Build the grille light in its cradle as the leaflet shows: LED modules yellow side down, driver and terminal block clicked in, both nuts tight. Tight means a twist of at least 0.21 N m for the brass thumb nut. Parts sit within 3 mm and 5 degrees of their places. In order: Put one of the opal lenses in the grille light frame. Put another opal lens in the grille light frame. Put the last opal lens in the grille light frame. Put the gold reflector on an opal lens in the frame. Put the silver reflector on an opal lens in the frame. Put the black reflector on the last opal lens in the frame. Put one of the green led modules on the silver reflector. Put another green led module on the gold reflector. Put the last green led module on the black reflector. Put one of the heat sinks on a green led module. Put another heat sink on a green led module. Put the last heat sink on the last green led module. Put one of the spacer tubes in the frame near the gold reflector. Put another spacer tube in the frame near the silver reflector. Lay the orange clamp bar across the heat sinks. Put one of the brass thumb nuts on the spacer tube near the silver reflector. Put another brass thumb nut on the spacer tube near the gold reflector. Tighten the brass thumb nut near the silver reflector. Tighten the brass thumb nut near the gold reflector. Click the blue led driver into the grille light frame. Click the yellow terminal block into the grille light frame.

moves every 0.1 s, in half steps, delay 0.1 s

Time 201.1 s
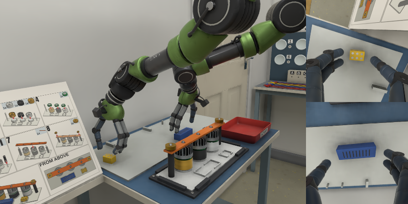C514 R525578483484598513437500423106t500437646i512561647m488561647e600484445 L460579436490598482413500549053t500536646i512466647m488465647e537484380

R504532498t500509501i500493501m500494501
R505522496t500521500i500484501m500484501
R505514496t500498499i500502499m500500499
Rt500492499
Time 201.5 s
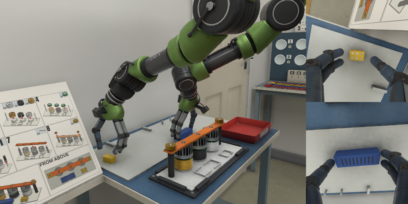C514 R525584484484598513437500423088t500449647i512553648m488554648e596482446 L460579436490598482413500549053t500536646i512466647m488465647e537484380

Rt500490499i500507499m500506499
Rt500495499i500503499
Rt500499500i500501500m500501500
hold
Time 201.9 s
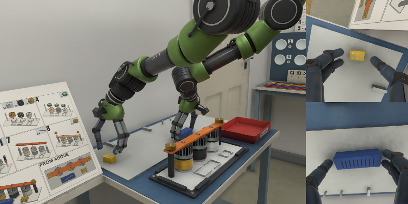C514 R525585484484598513437500423101t500440645i512558646m488558647e595481446 L460579436490598482413500549053t500536646i512466647m488465647e537484380

Rt500505500i500495500m500497500
Rt500512500i500488500m500489500
Ri500488500m500489500
Rt500506500i500495500m500495500
Rt500514500i500490500m500491500
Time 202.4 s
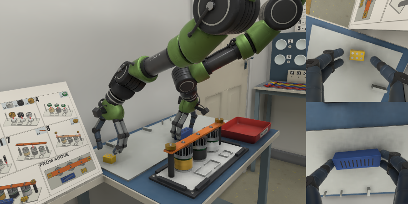C514 R525585483484598513437500423087t500448645i512551646m488552647e595481446 L460579436490598482413500549053t500536646i512466647m488465647e537484380

Rt500524499i500483500m500483500
R502494497t500526498i500480500m500481500 L501496496
R503484495t500527497i500477499m500478499 L501486496501496498500
R503472492 L501470496503492500500
R504450473 L501442496506486499500
R505434452 L500414493507480500500
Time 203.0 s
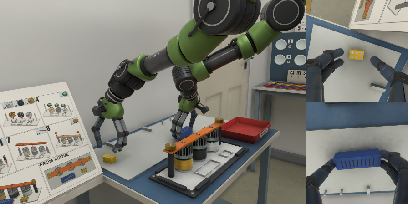C514 R525583483484598513437500423084t500450645i512551646m488551647e597482445 L460576437491598482412500547053t500536646i512466647m488465647e538484380

R511432422 L498388489510474500500
R515438400500502500500 L497376480510472500500
R517446387 L493376468510470500500
R516448381 L487390449508470499500
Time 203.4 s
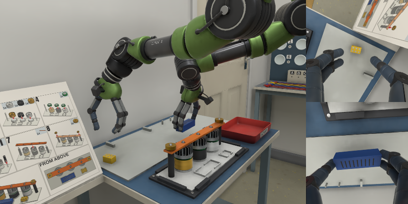C514 R527572472484598513436500423084t500450645i512551646m488551647e607486441 L460559435492599487406497534053t500536646i512466647m488465647e543487374

R516450381 L478438421508470499500
R516452381 L470486393510472497500
R516452381499500502500 L468522376508472496500
R516452381498498506500 L465536370508470496500
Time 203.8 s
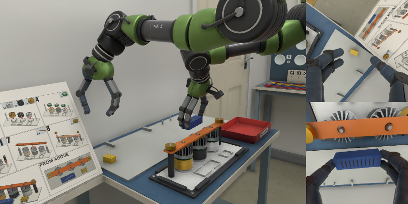C514 R530563452484598514436500423084t500450645i512551646m488551647e613488436 L457545424495600491401497517053t500536646i512466647m488465647e546488368

R517452382496494509500 L465538370507470497500
R518456385495494511500 L467540371508470499500
R516484391494496508500 L470540380508472499500
R515520403498500503500 L474542395507474497500
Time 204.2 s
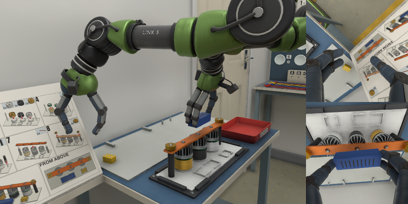C514 R533554432478597512438496422084t500450645i512551646m488551647e618489433 L450551401499600496400499498053t500536646i512466647m488465647e548489362

R509566428501504496500 L483540424504478498500
R504598453503506490500 L490536456503484500500
R500612476503508490500 L495524479
R501608488503508490500
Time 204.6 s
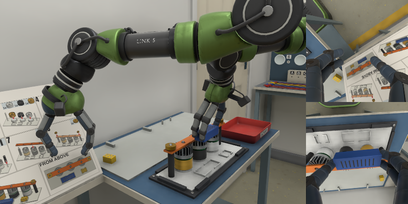C514 R535563418479597512437496423084t500450645i512551646m488551647e614488429 L447558387500600500401500484053t500536646i512466647m488465647e547489360

R502584494 L501502496500500500500
R503556495
R502528497
R502512497
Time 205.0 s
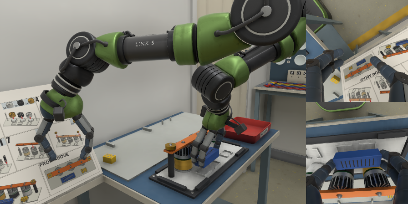C514 R535579417485598514434501425084t500450645i512551646m488551647e604484424 L447560387500600500401500483053t500536646i512466647m488465647e547489360

hold
hold
hold
R501504498
R503510500500502500500
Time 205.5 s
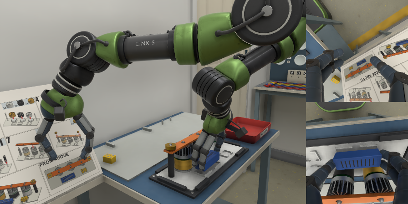C514 R535580417484598514434500425084t500450645i512551646m488551647e603484424 L447559387500600500401500483053t500536646i512466647m488465647e547489360

R503514500
R502516497
R502516497
R501516496
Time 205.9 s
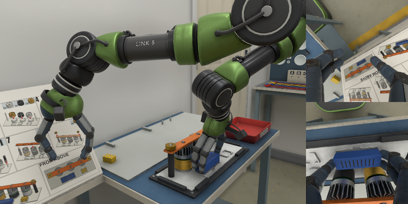C514 R535582417485598514433500425084t500450645i512551646m488551647e602483424 L447559387500600500401500483053t500536646i512466647m488465647e547489360

hold
hold
R501504498
hold
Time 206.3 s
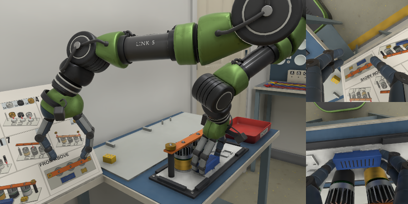C514 R535584417484598514433500425084t500450645i512551646m488551647e600483423 L447559387500600500401500483053t500536646i512466647m488465647e547489360

hold
R501500498
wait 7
Rt500519499i500484500m500484500
R501502498t500505500i500495500m500495500
Rt500499500i500501500m500501500
R502504497t500498500i500502500m500502500
Rt500497500i500503500m500503500
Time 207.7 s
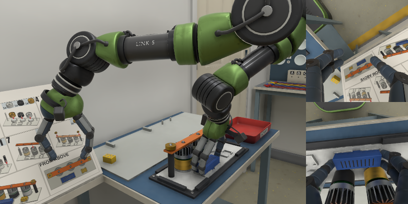C514 R535584417484598514433500425087t500448645i512553646m488553646e601483423 L447559386500600500401500483053t500536646i512466647m488465647e547489360

Rt500495500i500504500m500504500
R500500497t500492500i500506500m500506500
Rt500494500i500504500m500504500
Rt500497500i500502500m500501500
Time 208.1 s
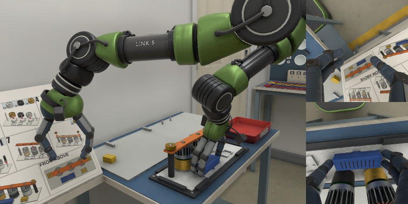C514 R535584417484598514433500425099t500442645i512557646m488558647e600483423 L447559387500600500401500483053t500536646i512466647m488465647e547489360

hold
R502498497 L501498496
R502486497 L500488497500504500500
R502470497 L501472498497508500500
R501440498 L503442502496518502500
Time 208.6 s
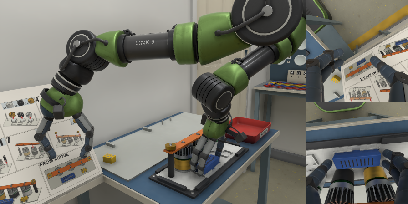C514 R535583417484598514433500425101t500440645i512558646m488558647e601483423 L447558387500600500401500485053t500536646i512466647m488465647e547489360

R502412501498498503500 L505416506493526503500
R503390510495496504500 L507396517492530504500
R507384525494494505500 L510394534490532503500
R509400553492496504500 L517410559490534503500
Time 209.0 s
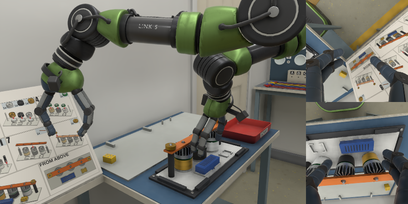C514 R535567418483598511435497424101t500440645i512558646m488558647e610487427 L447543389498600496400498500053t500536646i512466647m488465647e550490359

R513428582494498501500 L522434579489534502500
R515462606496500495500 L527470597489534502500
R516486622499502492500 L529504604490534500500
R517498628500506486500 L531534605490534500500
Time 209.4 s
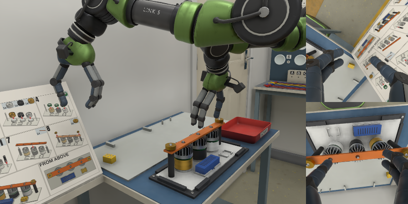C514 R537555433483598507436494424101t500440645i512558646m488558647e620489434 L451532404494599489402497521053t500536646i512466647m488465647e549489362

R517502628500506483500 L531552601490532500500
R517502628499506484500 L529566594490532500500
R519504629498506489500 L526578585493530500500
R519504632499504492500 L524590573496524499500
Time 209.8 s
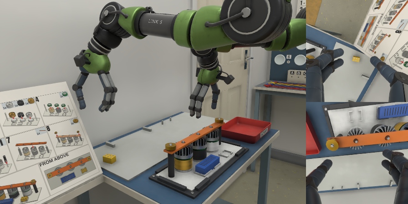C514 R540555456492600505433499426101t500440645i512558646m488558647e620489438 L456542422492598483408499540053t500536646i512466647m488465647e547489367

R519504632497502493500 L519600563497516500500
R520502632497502493500 L517608549
R519504629497502493500 L513612536500504500500
R518508620497500493500 L510612524
